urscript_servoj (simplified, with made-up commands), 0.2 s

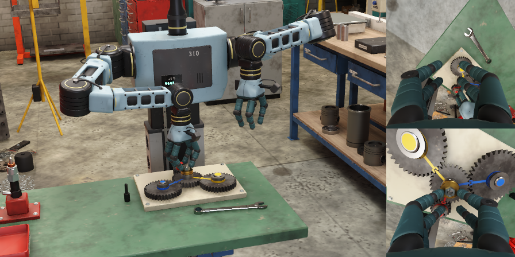R joints 83 32 -96 127 -101 86 -17, 313 -54 79, -1 0 -100, 38 -92 0, 22, tips 19 -19 131, 19 19 131, -19 19 131, -19 -19 131. L joints 120 44 -107 116 -69 85 20, 405 139 226, 0 0 -100, 68 -73 0, 29, tips 18 23 131, 19 -23 131, -19 -23 131, -19 23 131. Torso joints 714. Base. Camera 1954 -373 796, -92 20 -34, 23 97 -4
right: servoj([1.4428, 0.5590, -1.6767, 2.2184, -1.7563, 1.5008, -0.2891])
right: rq_move(205)
right: set_thumb([0.019, -0.019, 0.131])
right: set_index([0.019, 0.019, 0.131])
right: set_middle([-0.019, 0.019, 0.131])
right: set_ring([-0.019, -0.019, 0.131])
left: servoj([2.0906, 0.7741, -1.8643, 2.0192, -1.2070, 1.4918, 0.3516])
left: rq_move(188)
left: set_thumb([0.018, 0.023, 0.131])
left: set_index([0.019, -0.023, 0.131])
left: set_middle([-0.019, -0.023, 0.131])
left: set_ring([-0.019, 0.023, 0.131])
set_torso([0.714])
set_base([0.000, 0.000, 0.0000])

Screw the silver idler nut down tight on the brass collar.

right: servoj([1.4764, 0.5939, -1.7039, 2.2130, -1.7371, 1.4700, -1.0091])
right: set_middle([-0.019, 0.019, 0.132])
right: set_ring([-0.019, -0.019, 0.132])
left: rq_move(189)
left: set_middle([-0.019, -0.022, 0.131])
left: set_ring([-0.019, 0.022, 0.130])
set_base([0.000, 0.000, 0.0001])
